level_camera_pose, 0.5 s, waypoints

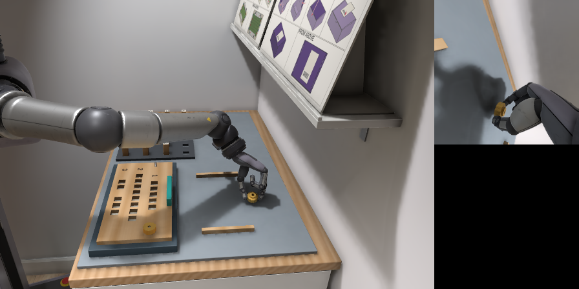R 105 519 710, -1 90 -44, 100 1 -1, 13, tips 13 21 104, 12 56 106, 6 37 56, -8 34 50. Base. Camera 552, 1 47 88, 100 -3 0
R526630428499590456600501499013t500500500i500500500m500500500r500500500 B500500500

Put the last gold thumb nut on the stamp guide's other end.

R526629432499600507600501502000t500508499i501493498m500500499r500500499
